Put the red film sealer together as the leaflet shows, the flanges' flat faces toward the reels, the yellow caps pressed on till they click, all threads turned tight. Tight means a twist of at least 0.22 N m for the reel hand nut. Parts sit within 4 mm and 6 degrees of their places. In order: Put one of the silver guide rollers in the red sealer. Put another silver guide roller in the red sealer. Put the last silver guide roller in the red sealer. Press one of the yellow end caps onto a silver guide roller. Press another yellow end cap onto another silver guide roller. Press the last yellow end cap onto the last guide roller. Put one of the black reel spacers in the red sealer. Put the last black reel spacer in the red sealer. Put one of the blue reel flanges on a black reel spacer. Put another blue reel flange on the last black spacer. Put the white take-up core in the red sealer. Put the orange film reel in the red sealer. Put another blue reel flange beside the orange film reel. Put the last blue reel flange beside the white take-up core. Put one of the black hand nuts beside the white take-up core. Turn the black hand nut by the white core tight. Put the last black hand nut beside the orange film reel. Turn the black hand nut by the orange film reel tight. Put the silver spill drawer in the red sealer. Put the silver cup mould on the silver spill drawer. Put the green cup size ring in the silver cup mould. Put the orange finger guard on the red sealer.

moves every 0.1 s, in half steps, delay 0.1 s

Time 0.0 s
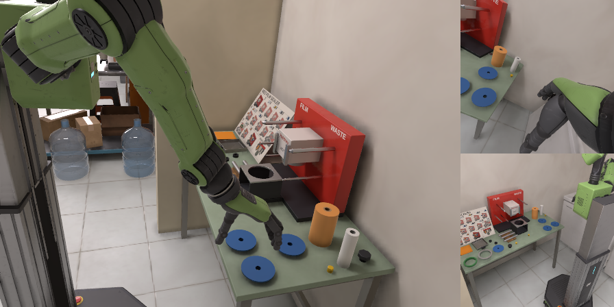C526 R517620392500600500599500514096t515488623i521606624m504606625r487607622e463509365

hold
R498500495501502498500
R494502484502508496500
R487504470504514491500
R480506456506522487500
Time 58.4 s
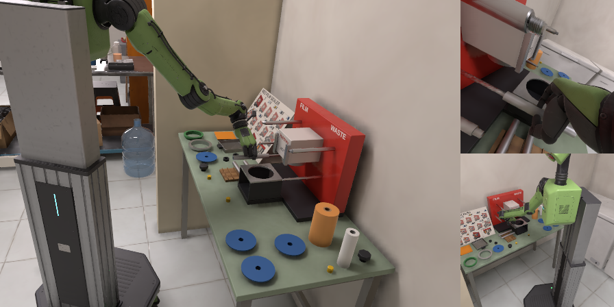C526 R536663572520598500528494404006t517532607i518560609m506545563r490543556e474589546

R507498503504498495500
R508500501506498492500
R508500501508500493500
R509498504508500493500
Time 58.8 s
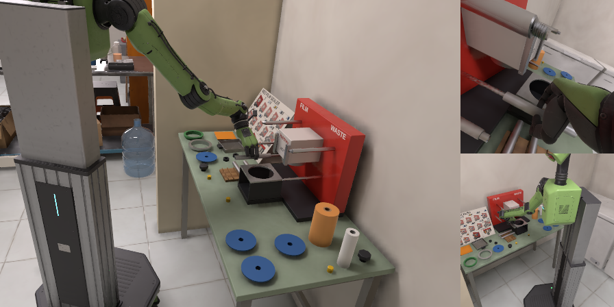C526 R538663572523597503529496404006t517532607i518560609m506545563r490543556e474589545

R509498504509500491500
R508500501509500491500
R508500501509500491500
R510498502509500491500
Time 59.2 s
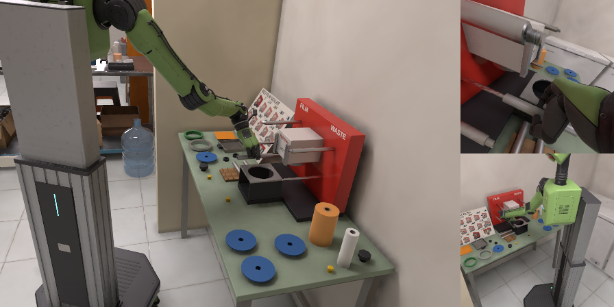C526 R540663573530595509529500404006t517532607i518560609m506545563r490543556e474589542

R510498502509500491500t501509496i502489493
R508500501508500493500
R507500503508500493500
hold
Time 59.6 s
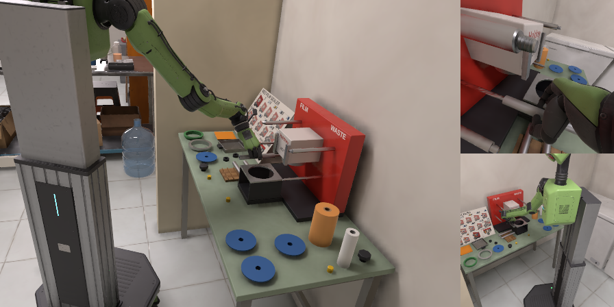C526 R543663574535592515529505404006t518532607i518560608m506545563r490543556e475589539

hold
R500500500500500500500t501508496i502490494
Rt500504498i501495497
Rt500499500i500501500
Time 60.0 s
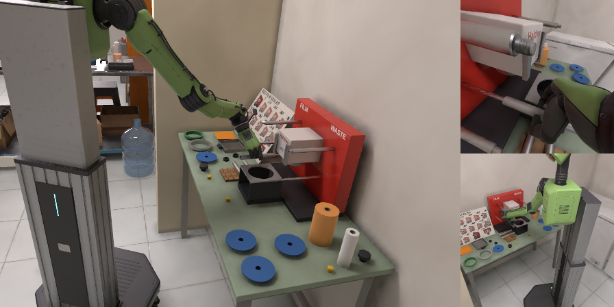C526 R543663574536592516529506404006t518532607i518560608m506545563r490543556e475589539

Rt500498500i500502500
Rt500497500i500503500
Rt500496500i500504500
Rt500495501i499506500m500499504r500499503
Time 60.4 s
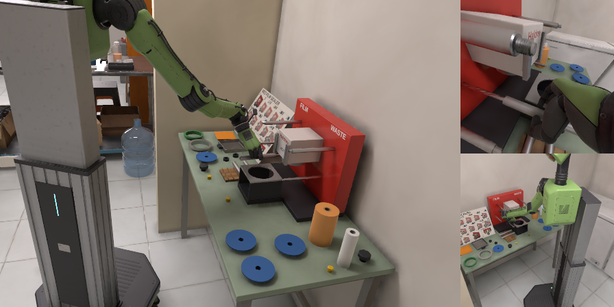C526 R543663574536592516529506404010t518529607i518563608m506545563r490543556e475589539

Rt499497500m500500506r500498506
Ri499503499m500500506r500498506
Rm500500506r500499505
Rm500499505r500500504
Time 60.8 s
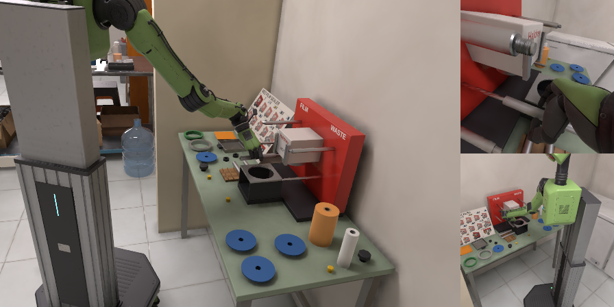C526 R543663574536592516529506404016t517525607i517569608m506544569r490540562e475589539

R489498500492500507500
R476494496479500517500m500500502
R459494493475500522500r500500501
R448496488475500522500
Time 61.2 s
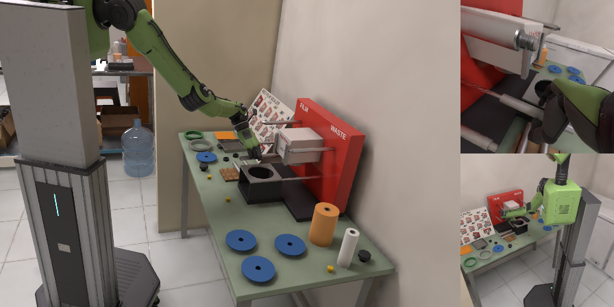C526 R540663573529596508529499404016t517525607i517569608m506544574r490540566e474589542

R433498483483500514500
R422500478489502504500
R427500476
R444500483497500501500
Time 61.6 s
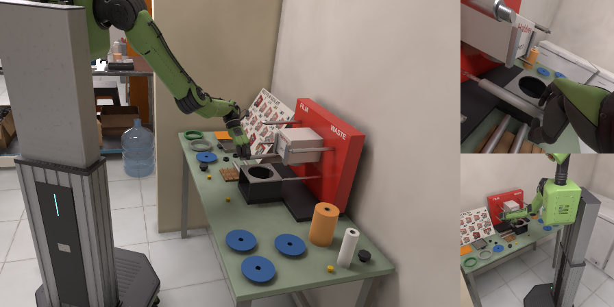C526 R524662569521598496529490405016t517525607i517569608m506544574r490540566e469593535

R465504491488504512500
R486508496474510528500t500502499i500498500
R497506501477508527500t501510499i501490500
R498502504490504513500t500503499i500499499
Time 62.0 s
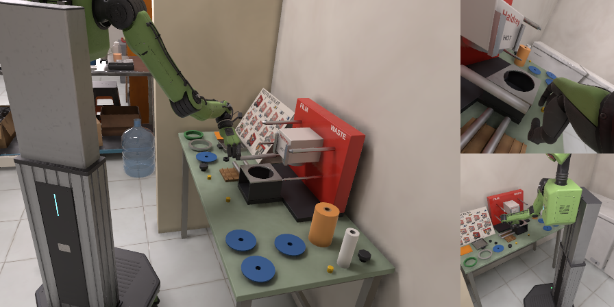C526 R518663566508598484526483405014t517526606i517568608m506544574r490540566e468593543

R498500499t500498500i500499500
Rt500503500i500495500
Rt501504501i501496501
Rt501503500i501495500
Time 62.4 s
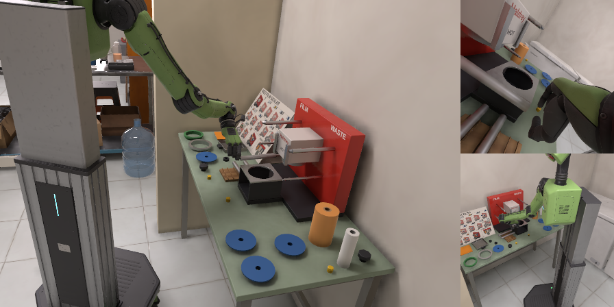C526 R517663566505598482526481405007t517531606i518562608m506544574r490540566e468593544

Rt500502500i500497500
Rt500502500
Rt500502500
Rt500501498i500496498r500500499
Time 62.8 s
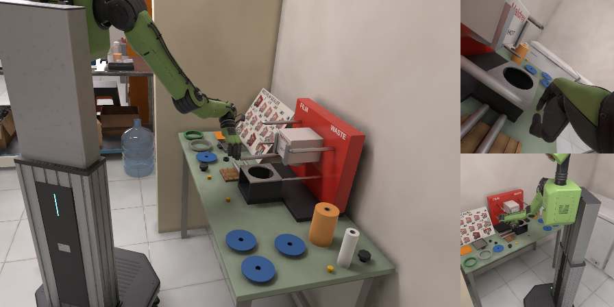C526 R517664566505598482526481405002t518534607i518559608m506544574r490540566e468593544

Rt500499500i500499500r500499500
Rt500500499i500498499r500499500
Rt500500501i500501501r500500501
Rt500501500
hold
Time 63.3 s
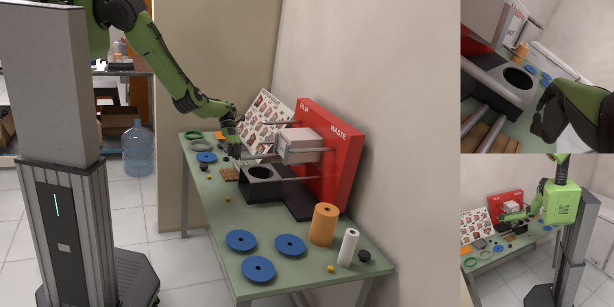C526 R517664566505598482526481405001t518535606i519558608m506544574r490540567e468593544

Rt500501500
hold
R515500505502500501500
R537500510504500502500
R556500517505500502500
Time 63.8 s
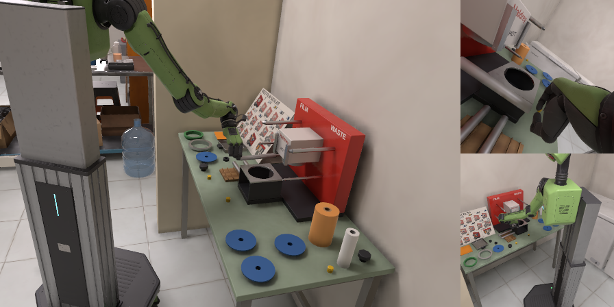C526 R521664567505598483526483405000t518536606i519558608m506544574r490540567e470592546

R563500520510500502500
R566498519514498498500
R565500516517498492500
R559502516521498479500i500500499
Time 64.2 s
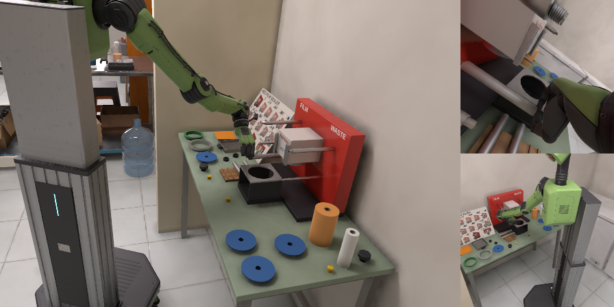C526 R535664571506600492527491404000t517536606i519558608m506544574r490540567e476585555

R553500515526498466500
R543502511531500461500
R540502509533500462500
R533502509531500470500
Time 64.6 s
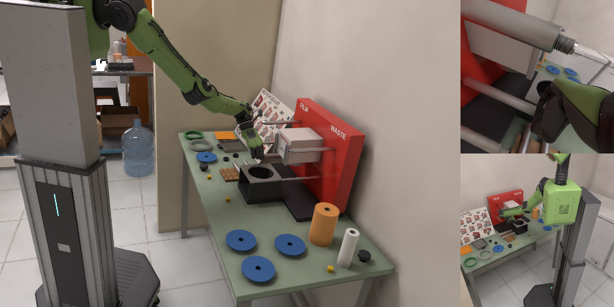C526 R546664575532594513526505404000t517536606i519558607m506544574r490540567e476587546

R525500507526502477500
R513500506517502486500
R504500502
hold
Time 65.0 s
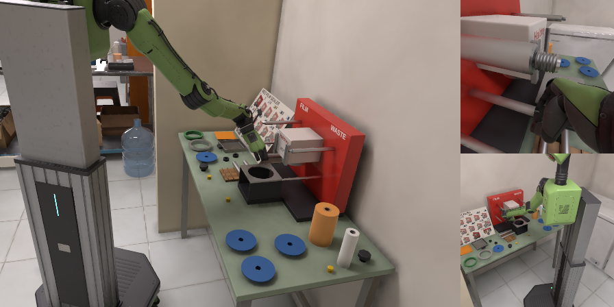C526 R550664576543587525527514405000t517536606i519558607m506544574r490540567e476588542

R500500500
hold
hold
hold
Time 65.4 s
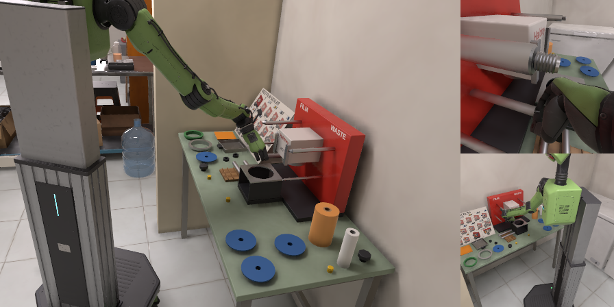C526 R550664576543587525527514405000t517536606i519558607m506544574r490540567e476588542

R501500498
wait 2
R490500498
R478498495499500497500
R459498493498496499500
R447492496496488500500
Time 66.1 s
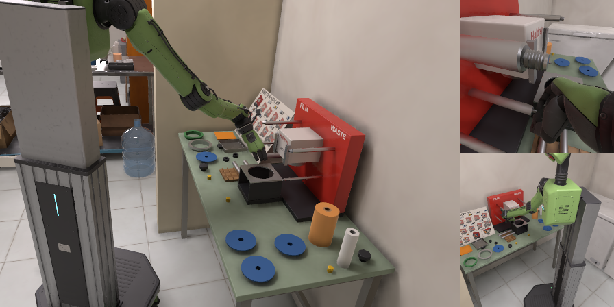C526 R547663575543587525527513405000t517536606i519558607m506544574r490540567e475589537

R448480514491472505500
R461470533485454509500t500495500i499505500
R474468543482446510500t499490499i498512500
R482470545481446509500t499489500
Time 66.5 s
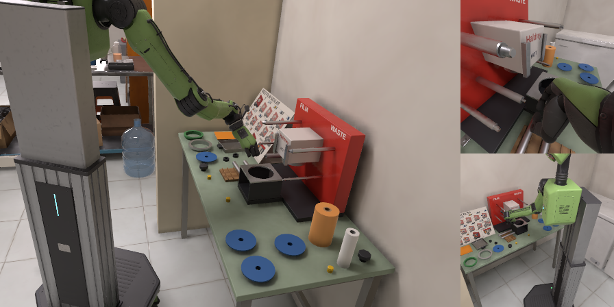C526 R537659580533590527550507414004t517533606i518561607m506544574r490540567e474590528

R488474541479446508500
R487478538479446508500
R482488531477446507500
R479500523477446507500
